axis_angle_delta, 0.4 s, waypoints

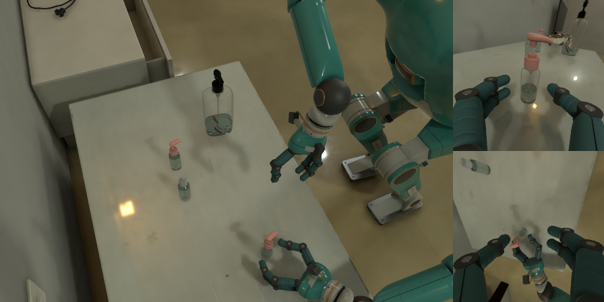R 564 153 621, 31 7 -95, -95 -5 -31, 58, tips 0 -38 145, 12 38 146, -12 37 147. L 640 272 466, 48 -85 -20, -87 -50 2, 59, tips 0 39 146, 12 -37 147, -12 -37 147. Camera 886 600 1455, -20 -55 -81, -94 35 0

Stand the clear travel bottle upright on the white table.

right position: 0.0 0.0 0.0; gripper: 5.9; thumb: 0.0 0.1 0.0; index: 0.0 0.0 0.0; middle: 0.0 0.0 0.0
left position: -2.0 3.6 3.5; rotation: -0.70 -0.20 -0.68 0.1; gripper: 6.0; thumb: 0.0 0.0 0.0; index: 0.0 -0.1 0.0; middle: 0.0 -0.1 0.0
